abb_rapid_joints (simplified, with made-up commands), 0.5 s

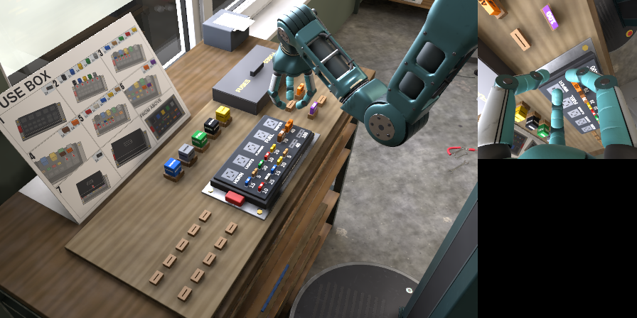R joints 28 5 111 -26 -88 -143, 372 -205 97, -5 3 -100, -33 94 5, 28, tips 0 -22 152, 20 11 152, -20 11 152. Torso joints 750. Base. Camera 192 638 756, 25 -66 -71, -94 -35 -1
MoveAbsJ [27.6,5.3,110.7,-25.8,-88.4,-143.3], v10, fine, tool0;
g_MoveTo 28.2;
Set_thumb [0.0,-22.0,152.2];
Set_index [19.6,11.3,152.4];
Set_middle [-19.5,11.3,152.3];
Set_torso [750.2];
Set_base [0.0,0.0,0.0];

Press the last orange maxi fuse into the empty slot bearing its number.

MoveAbsJ [42.8,14.9,94.7,-17.9,-74.5,-153.5], v300, fine, tool0;
g_MoveTo 27.9;
Set_thumb [0.0,-21.6,152.6];
Set_index [19.4,11.3,152.4];
Set_middle [-18.9,11.3,152.1];
Set_base [-0.2,0.0,0.0];
